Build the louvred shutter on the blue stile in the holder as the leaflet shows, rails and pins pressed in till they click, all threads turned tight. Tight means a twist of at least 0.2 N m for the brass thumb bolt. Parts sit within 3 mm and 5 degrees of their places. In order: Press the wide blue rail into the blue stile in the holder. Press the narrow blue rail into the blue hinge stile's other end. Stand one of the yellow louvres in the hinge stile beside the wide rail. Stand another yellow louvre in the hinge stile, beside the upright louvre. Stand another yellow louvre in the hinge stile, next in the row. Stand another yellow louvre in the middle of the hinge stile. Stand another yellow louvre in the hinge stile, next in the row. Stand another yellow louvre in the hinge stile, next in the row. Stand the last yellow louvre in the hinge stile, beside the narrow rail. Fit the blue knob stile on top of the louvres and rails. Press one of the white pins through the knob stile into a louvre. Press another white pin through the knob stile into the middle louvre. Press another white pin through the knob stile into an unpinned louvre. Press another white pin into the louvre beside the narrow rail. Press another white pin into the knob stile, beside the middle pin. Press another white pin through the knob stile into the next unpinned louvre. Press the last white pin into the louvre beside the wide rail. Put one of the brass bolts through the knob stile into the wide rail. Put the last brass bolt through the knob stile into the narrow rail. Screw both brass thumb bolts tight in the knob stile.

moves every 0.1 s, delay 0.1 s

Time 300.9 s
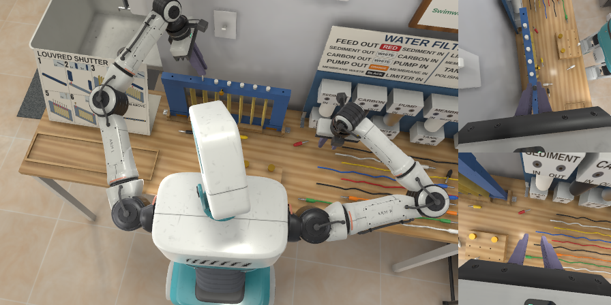C565 R585785390502599516599500485034e634739327 L481752442531595495485500401012e421720390

hold
hold
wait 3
L500501499
L500502499
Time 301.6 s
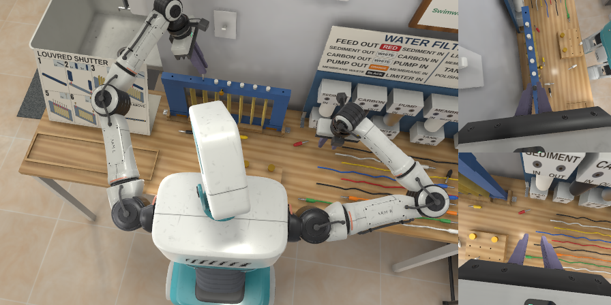C565 R585785390502599516599500485034e634739327 L481753442530595496485501401012e421720390

L500503499
L501503499
L501504499
L500504500
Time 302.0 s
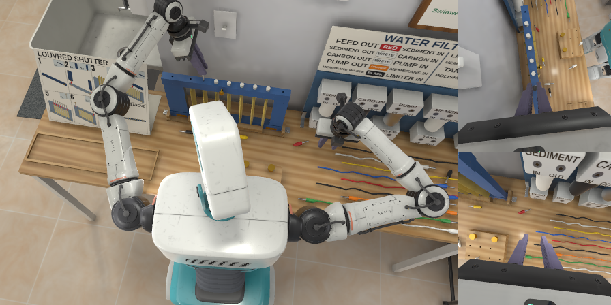C565 R585785390502599516599500485034e634739327 L481754442530595496485501401012e420721390

L499504500
L500504500
L500504500
L500502500
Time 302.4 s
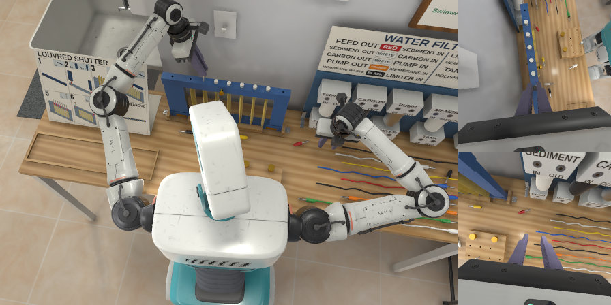C565 R585785390502599516599500485034e634739327 L481756442530595496485501401012e419722390

hold
hold
L500505500
L500511500
L500515500
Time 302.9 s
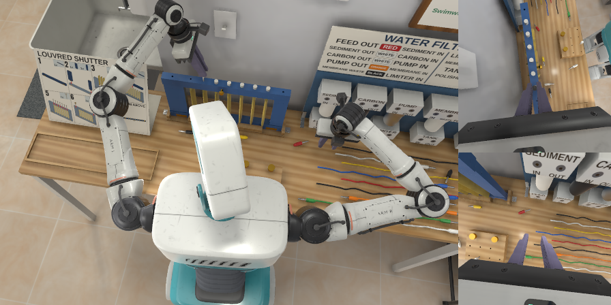C565 R585785390502599516599500485034e634739327 L481757442530595496485501401012e418724390

L500516500
L500515500
L500514500
L500512500
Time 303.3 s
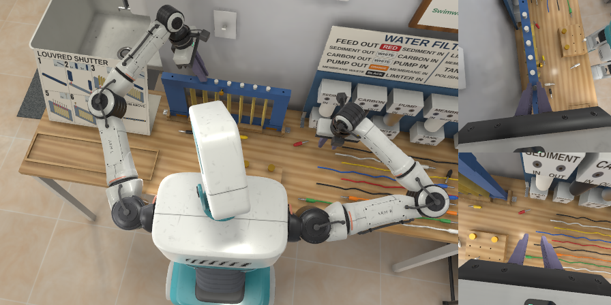C565 R585785390502599516599500485034e634739327 L481764442530595496485501401012e416728391

L500510500
L500508500
L500511500
L500513500
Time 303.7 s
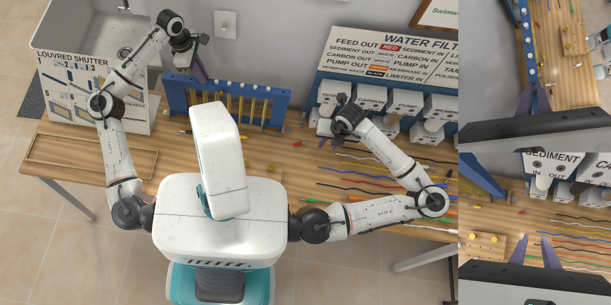C565 R585785389502599516599501485034e634738327 L481766442531595497485502401012e415729391

L500514500
hold
hold
L500507499498501501522e501498500
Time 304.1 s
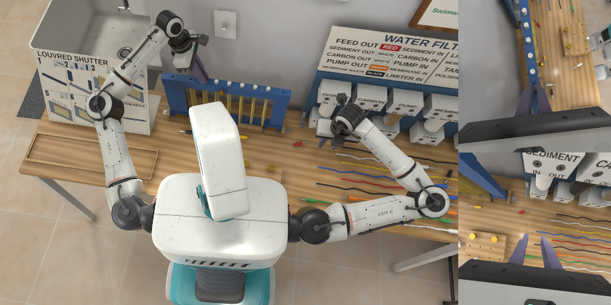C565 R585785389502599516599500485034e634739327 L481766442532595497485502401012e414729391

L500501499
L501500500499500501500
L501499500
hold
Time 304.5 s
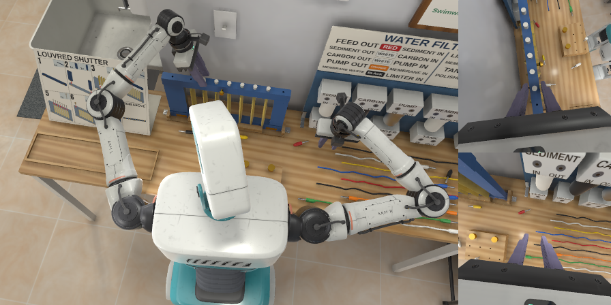C565 R585785390502599516599500485034e634738327 L482766442531595496485501401034e415728391

hold
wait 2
L497490500
L495482498501502501500
L499485491502505501500
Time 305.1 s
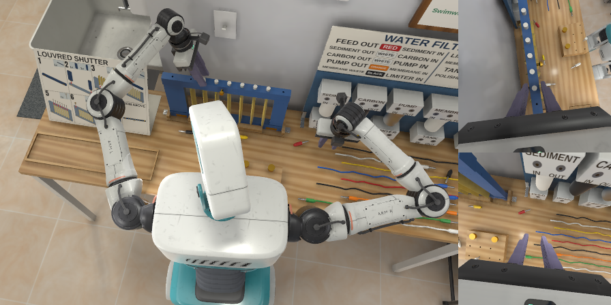C565 R585785390502599516599500485034e634738327 L481763442531595496484501401034e416726390

L505493483503509502500
L511498475504513502500
L516503467505517503500
L519508460506521503500e495499498
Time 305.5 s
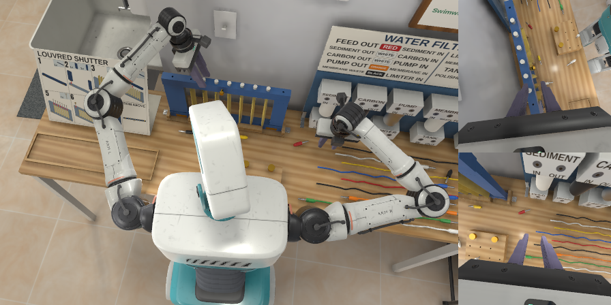C565 R585785390502599516599500485034e634738327 L484760433527596497469505405034e414725390

L520512456506524503500
L521515455506524504500
L521519456505524504500
L521522456504523504500
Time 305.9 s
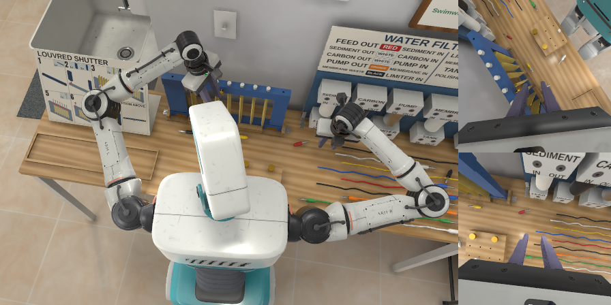C565 R585785390502599516599500485034e634738327 L493766415520598498438512423034e414726390

L520523457504523504500
L520525459503522504500e515503505
L519527460503521503500
L518529461503521503500
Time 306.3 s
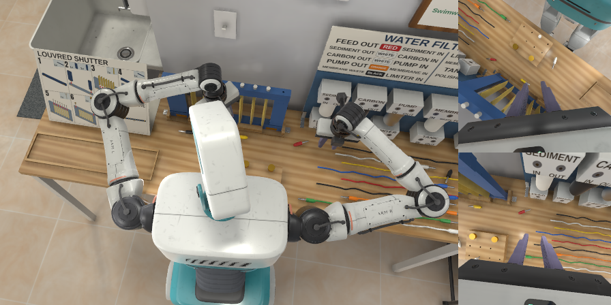C565 R585785390502599516599500485034e634738327 L502777396513599499415511449034e421728392

L518531462502521504500
L518533463502521504500
L517533463502520503500
L517534464501519503500
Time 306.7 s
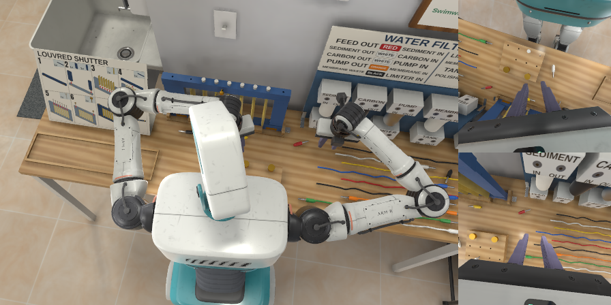C565 R585785390502599516599500485034e634738327 L510791380507600500403507478034e434733395

L516535466501518503500
L515534469501517503500
L513531472501515503500e531510498
L510525479500511502500e524506497
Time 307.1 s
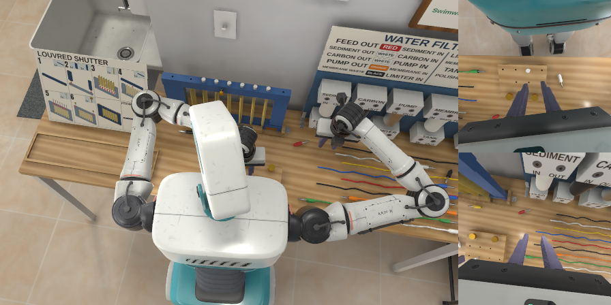C565 R585785390502599516599500485034e634738327 L517806366502600500400502505034e449738395

L507518485500508501500e516508498
L504509492500505500500e508506499
hold
L500500500
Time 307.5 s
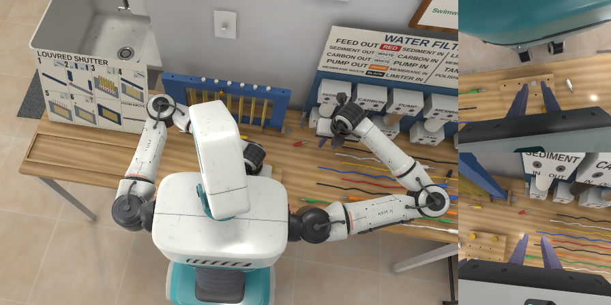C565 R585785390502599516599500485034e634738327 L520812360500600500401500516034e453740395

hold
hold
L501507501
L501514501
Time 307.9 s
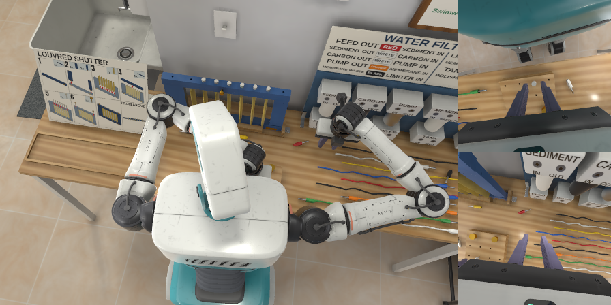C565 R585785390502599516599500485034e634738327 L520812360500600500401500516034e453741395

L501515500
L500511500
L500506500
L500502500
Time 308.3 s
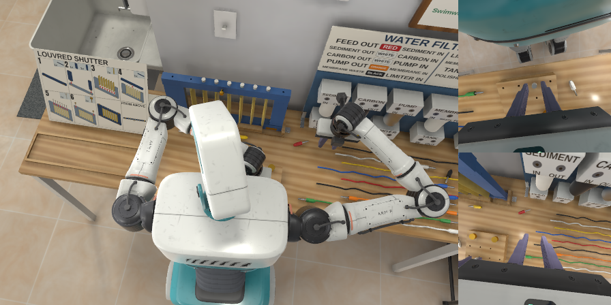C565 R585785390502599516599500485034e634738327 L520818360500600500401500516034e454744395

hold
hold
L500500500500500500466
hold
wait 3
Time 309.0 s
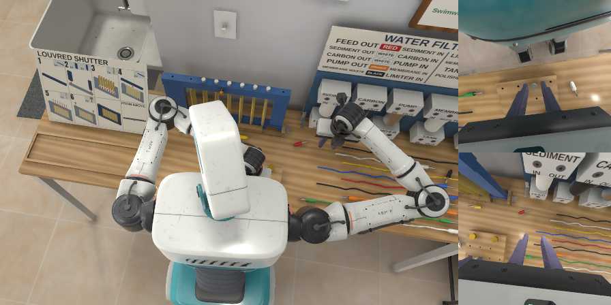C565 R585785390502599516599500485034e634738327 L520818360500600500401500516019e454744395

hold
hold
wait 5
L500486500
L499471500500499500500
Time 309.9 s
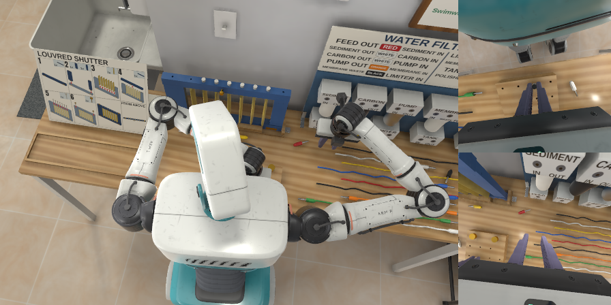C565 R585785390502599516599500485034e634738327 L520818360500600500401500516012e454743395

L496465504500497501500
L493466510500495501500
L487468519499490501500
L481470527499485502500
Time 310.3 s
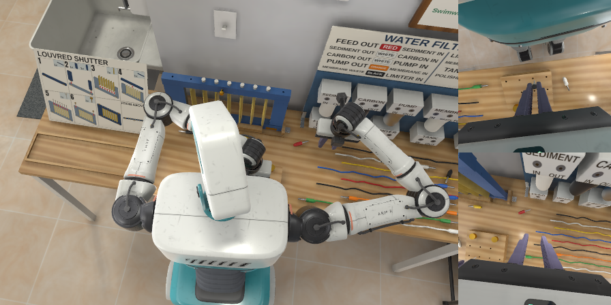C565 R585785390502599516599501485034e634738327 L518803363500600500400500510012e448735395

L477472533499481502500
L476472536499479502500e468485499
L475472537500479502500e469484497
L475473537500478502500e473484495
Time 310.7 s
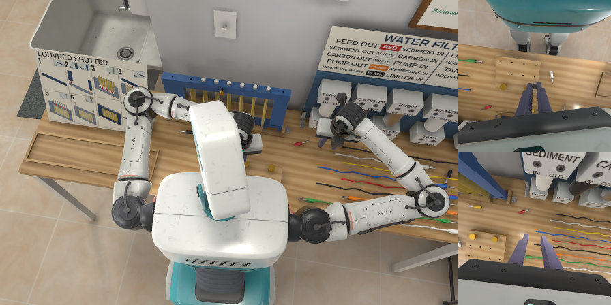C565 R585785390502599516599501485034e634738327 L508790378498600498402498481012e434729395

L476473537500478502500
L476473538501478502500
L475473538501478502500e480482492
L475474538501478502500e482476489
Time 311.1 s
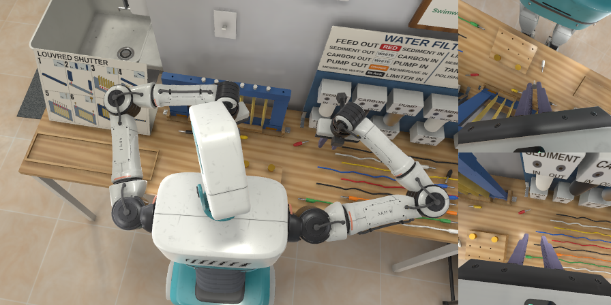C565 R585785390502599516599500485034e634738327 L497778394496600497414495450012e424723392

L475474538502477501500e485480490
L475474538502477501500e488480489
L475474539502477500500e491479489
L475475539502477500500e494485491
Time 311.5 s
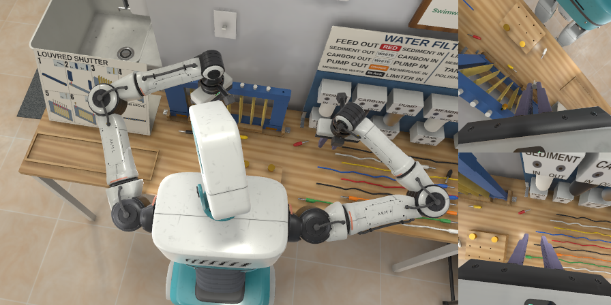C565 R585785390502599516599500485034e634738327 L484765412497600497440496420012e418714387

L475476539502477500500e496490493
L475477538503477499500e499487493
L476479537503479499500e502486493
L478482535503481499500e506490497
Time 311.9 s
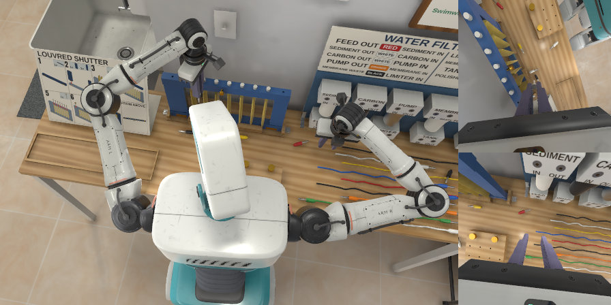C565 R585785390502599516599500485034e634739327 L473755429499600499470499405012e418709384

L485489532502486499500e510496501
L493496529502492500500
L499502525501496500500
L502505520
